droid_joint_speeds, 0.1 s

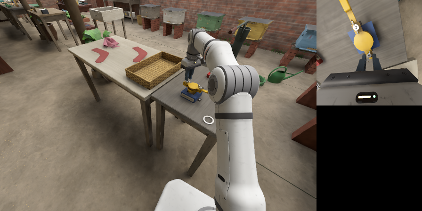R joints -30 43 53 0 85 -29, 640 338 123, 0 0 -100, -86 51 0, 18. Torso joints 303. Base. Camera -5 189 536, 61 34 -72, 49 -87 0

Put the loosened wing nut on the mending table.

[0.01, 0.00, 0.09, 0.00, -0.09, -0.01, 0.84, 0.000, 0.000, 0.000, 0.00]
